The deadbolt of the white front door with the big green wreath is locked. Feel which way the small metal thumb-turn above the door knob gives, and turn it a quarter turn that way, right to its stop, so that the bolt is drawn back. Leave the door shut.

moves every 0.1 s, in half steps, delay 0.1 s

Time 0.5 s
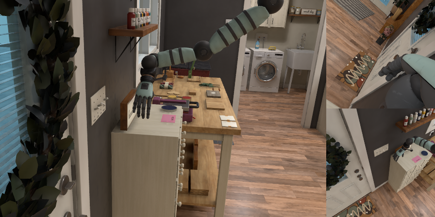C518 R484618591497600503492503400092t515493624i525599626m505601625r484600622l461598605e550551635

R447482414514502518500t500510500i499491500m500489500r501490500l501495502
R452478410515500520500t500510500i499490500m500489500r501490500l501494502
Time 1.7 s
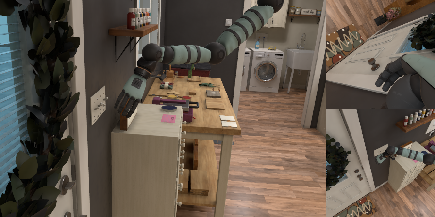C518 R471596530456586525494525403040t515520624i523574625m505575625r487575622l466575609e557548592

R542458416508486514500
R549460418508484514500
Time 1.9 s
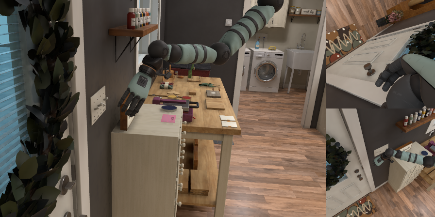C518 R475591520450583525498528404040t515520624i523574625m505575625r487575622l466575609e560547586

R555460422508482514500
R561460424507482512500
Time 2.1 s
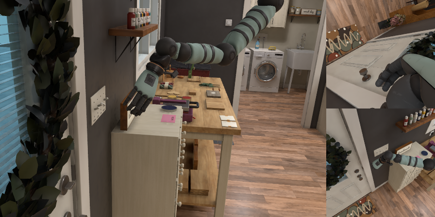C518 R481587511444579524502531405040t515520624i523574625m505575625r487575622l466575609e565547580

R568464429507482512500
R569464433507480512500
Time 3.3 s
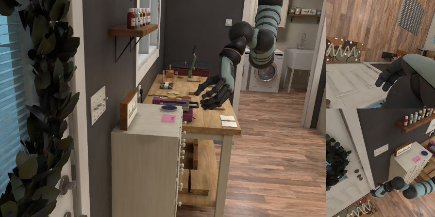C518 R535566474420560496541550424040t515520624i523574625m505575625r487575622l466575609e597544556

R536492489504490505500
R514498496503496501500
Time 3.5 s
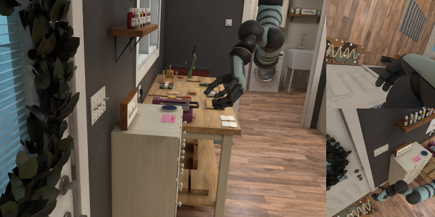C518 R541565472419558493544552427040t515520624i523574625m505575625r487575622l466575609e602544554

hold
R498502501
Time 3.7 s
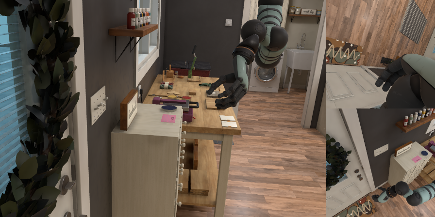C518 R542565472419558492545553428040t515520624i523574625m505575625r487575622l466575609e603543554

hold
hold
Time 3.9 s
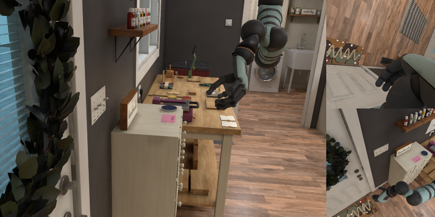C518 R542565472419558492545553428040t515520624i523574625m505575625r487575622l466575609e603543554

B500497500
B500488500
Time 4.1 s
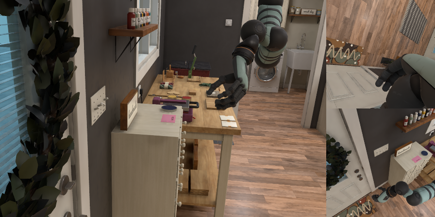C518 R542565472419558492545553428040t515520624i523574625m505575625r487575622l466575609e603543554

B500476500
B499465500
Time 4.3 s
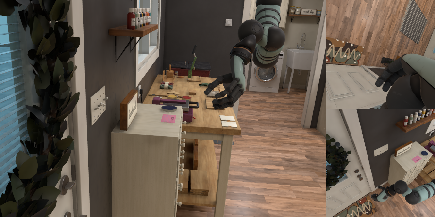C518 R538565472419558492545553428040t515520624i523574625m505575625r487575622l466575609e600543554

B499455500
B499447500
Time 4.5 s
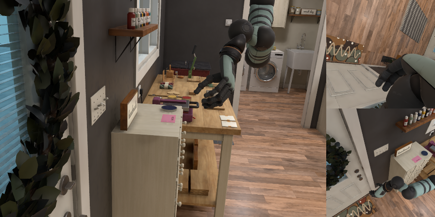C518 R530565473419558492545553428040t515520624i523574625m505575625r487575622l466575609e593543555

B499442500
B499438500
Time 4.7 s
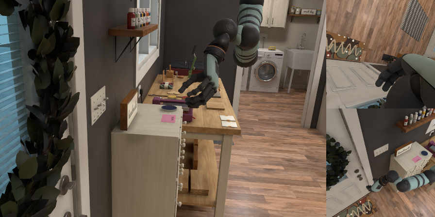C518 R517565474419558492545553428040t515520624i523574625m505575625r487575622l466575609e581543556

B499437500
B499438500
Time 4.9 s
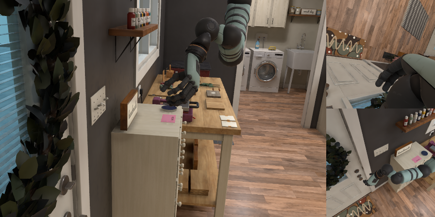C518 R503565475419558492545553428040t515520624i523574625m505575625r487575622l466575609e568543557

B499442500
B499448500
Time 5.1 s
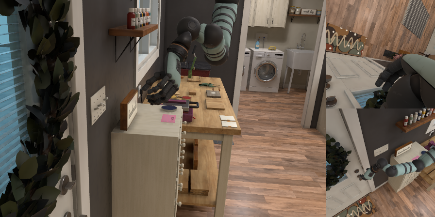C518 R489565477419558492545553428040t515520624i523574625m505575625r487575622l466575609e553543558

B499455500
B499464500
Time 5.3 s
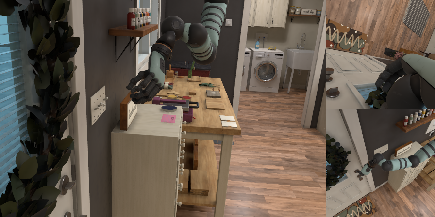C518 R478565478419558492545553428040t515520624i523574625m505575625r487575622l466575609e541543559

B500475500
B500487500
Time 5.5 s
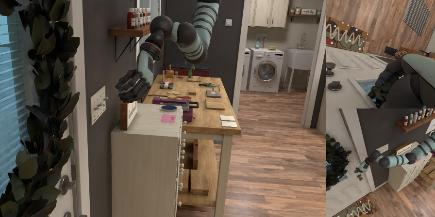C518 R470565478419558492545553428040t515520624i523574625m505575625r487575622l466575609e533543560

hold
hold
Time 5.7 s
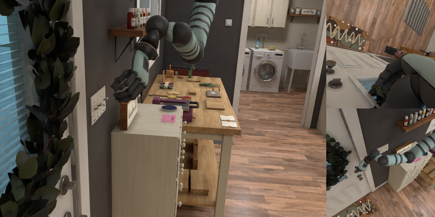C518 R468565478419558492545553428040t515520624i523574625m505575625r487575622l466575609e529543560

hold
hold
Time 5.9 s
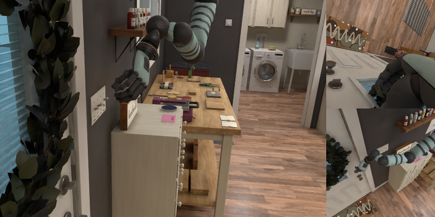C518 R469565478419558492545553428040t515520624i523574625m505575625r487575622l466575609e530543560

hold
R500502500
R500506500e500506500
R500514500e500514500
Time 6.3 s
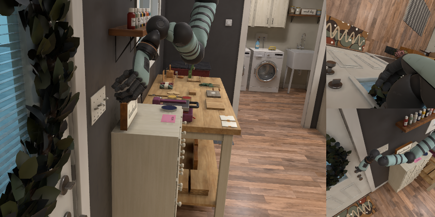C518 R469565478419558492545553428040t515520624i523574625m505575625r487575622l466575609e530543561

R500520500e500522500
R500528500e500528500
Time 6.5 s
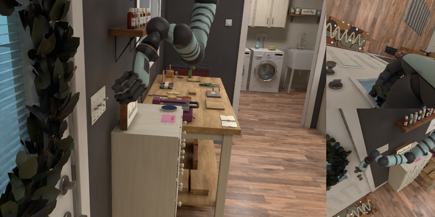C518 R469566478419558492545553428040t515520624i523574625m505575625r487575622l466575609e530545561

R500536500e500536500
R500542500e500542500
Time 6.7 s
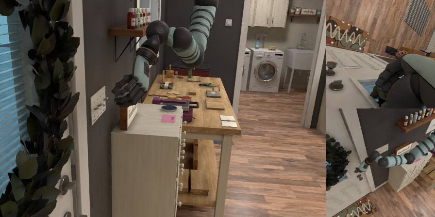C518 R469570478419558492545553428040t515520624i523574625m505575625r487575622l466575609e530548561

R500546500e499546503
R500550500e500546504
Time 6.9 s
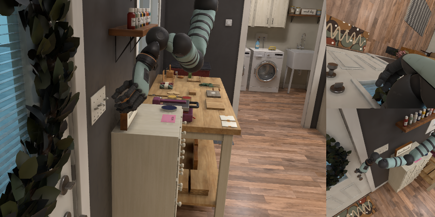C518 R469574478419558492545553428040t515520624i523574625m505575625r487575622l466575609e530553561

R500544500e499542503
R500538500e500538500
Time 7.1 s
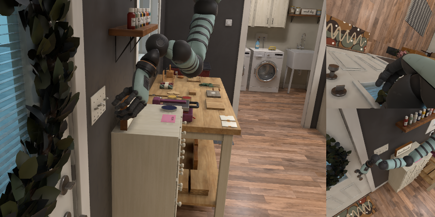C518 R469580478419558493545553428040t515520624i523574625m505575625r487575622l466575609e530558561

R500536500e500538500
R500538500e500540500
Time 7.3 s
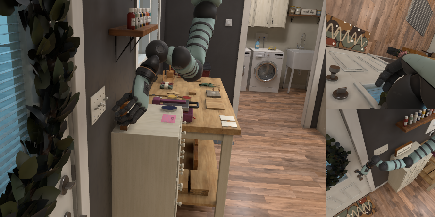C518 R469584478419558492545553428040t515520624i523574625m505575625r487575622l466575609e530562561

R500540500e500540500
R500538500e500538500
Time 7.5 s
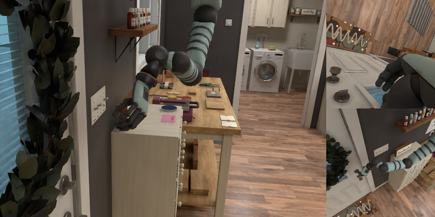C518 R469589478419558492545553428040t515520624i523574625m505575625r487575622l466575609e530567561

R500536500e500538500
R500540500e500540500
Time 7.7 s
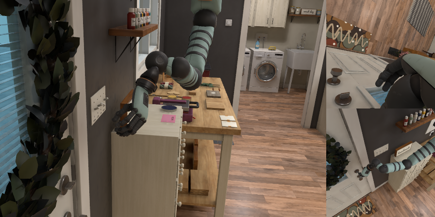C518 R469593478419558492545553428040t515520624i523574625m505575625r487575622l466575609e530571561

R500540500e500540500
R500538500e500538500
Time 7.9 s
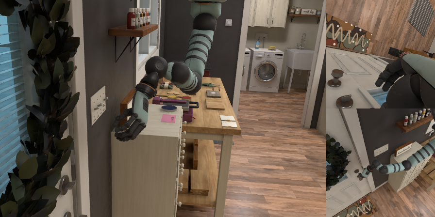C518 R469598478419558492545553428040t515520624i523574625m505575625r487575622l466575609e530576561

R500536500e500538500
R500538500e500538500
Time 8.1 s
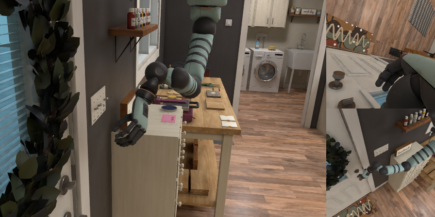C518 R469602478419558492545553428040t515520624i523574625m505575625r487575622l466575609e530580561

R500538500e500538500
R500538500e500538500
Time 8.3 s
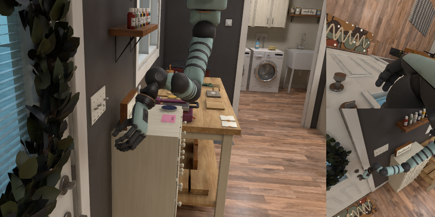C518 R469606479419558492545553428040t515520624i523574625m505575625r487575622l466575609e530584561

R500536500e499538498
R500540500e500540500
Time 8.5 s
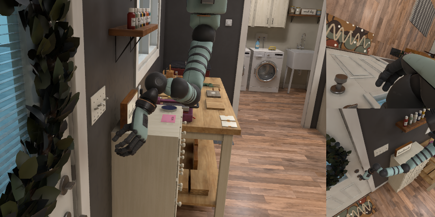C518 R469609478419558492545553428040t515520624i523574625m505575625r487575622l466575609e530589561

R500540500e500540500
R500540500e500540500
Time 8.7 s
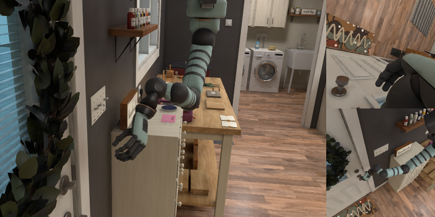C518 R469615478419558492545553428040t515520624i523574625m505575625r487575622l466575609e530593561

R499540498e500540500
R500542500e500542500
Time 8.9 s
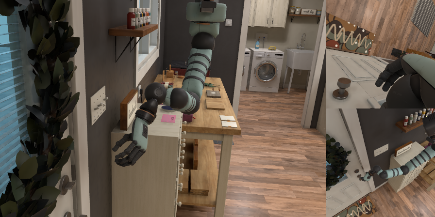C518 R469619478419558492545553428040t515520624i523574625m505575625r487575622l466575609e530598561

R500542500e500542500
R500542500e500542500
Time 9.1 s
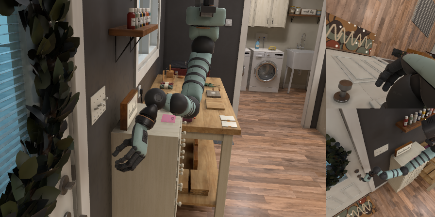C518 R469624478419558492545553428040t515520624i523574625m505575625r487575622l466575609e530602561

R500542500e500542500
R500542500e500542500
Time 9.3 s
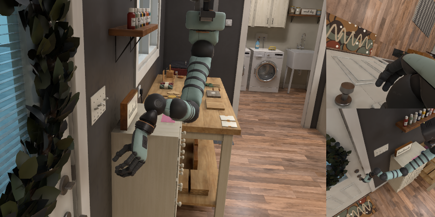C518 R469628478419558492545553428040t515520624i523574625m505575625r487575622l466575609e530607561

R500540500e500542500
R500540500e500540500
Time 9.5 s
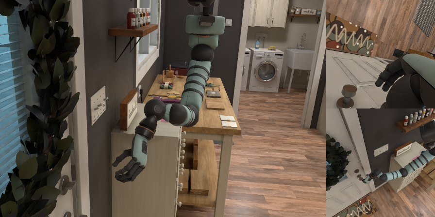C518 R469634478419558492545553428040t515520624i523574625m505575625r487575622l466575609e530612561

R500538500e500538500
R500538500e500538500
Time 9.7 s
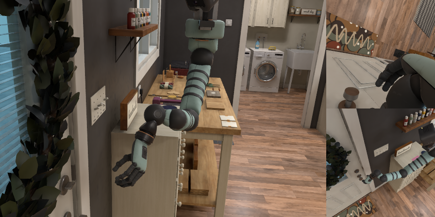C518 R469638478419558492545553428040t515520624i523574625m505575625r487575622l466575609e530616561

R500534500e499536498
R500528500e499532494
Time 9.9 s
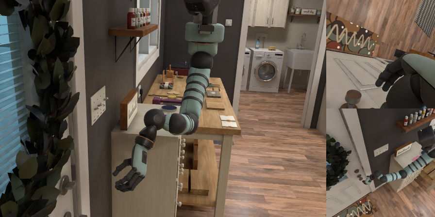C518 R469643478419558492545553428040t515520624i523574625m505575625r487575622l466575609e530620561

R500520500e499522494
R500512500e499512498
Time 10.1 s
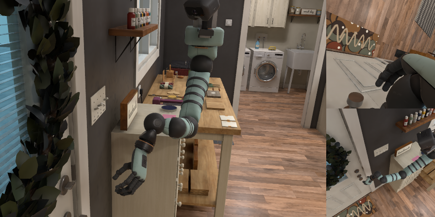C518 R469646478419558492545553428040t515520624i523574625m505575625r487575622l466575609e530624561

hold
hold
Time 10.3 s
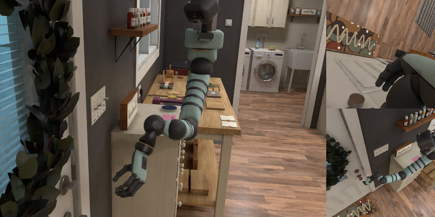C518 R469647478419558492545553428040t515520624i523574625m505575625r487575622l466575609e530626560

R493502499503498507500
R487500495506496515500
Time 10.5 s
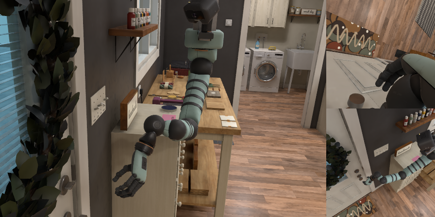C518 R469647478419558492545553428040t515520624i523574625m505575625r487575622l466575609e530626560

R481500491511492519500
R476500489513490525500
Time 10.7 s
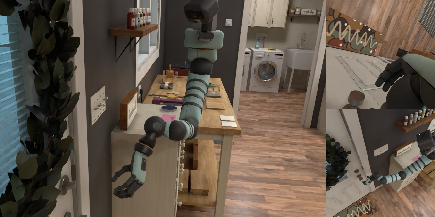C518 R467647478417555492543556429040t515520624i523574625m505575625r487575622l466575609e530625560

R471498489513490529500
R473498488513490531500
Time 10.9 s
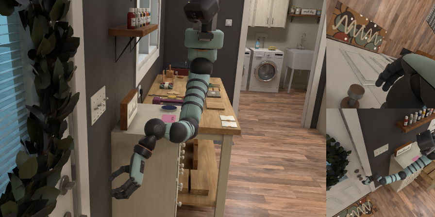C518 R464647477412546492540564434040t515520624i523574625m505575625r487575622l466575609e530624559

R471500489513490531500
R471500489513490529500
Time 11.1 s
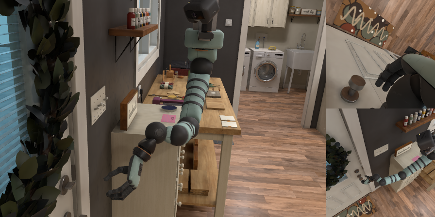C518 R461646475407536491534572439040t515520624i523574625m505575625r487575622l466575609e531623558

R471500489513490529500
R471498489513490529500
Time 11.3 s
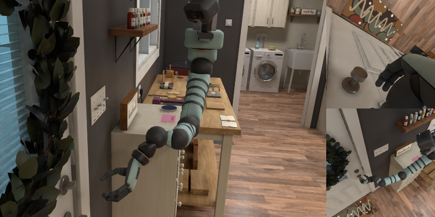C518 R457645474404525489527578444040t515520624i523574625m505575625r487575622l466575609e531622558

R469498489513490531500
R469498489513490531500
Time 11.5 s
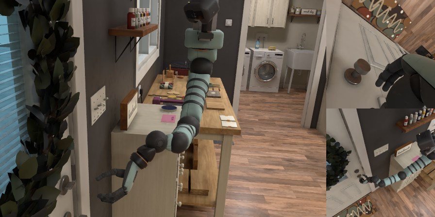C518 R454645472402515486520584449040t515520624i523574625m505575625r487575622l466575609e531622558

R469500489515490529500
R472500490514490527500
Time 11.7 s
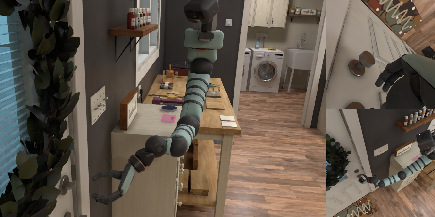C518 R450644471402503483511588454040t515520624i523574625m505575625r487575622l466575609e530621557

R476498491510490524500
R482500495507494517500
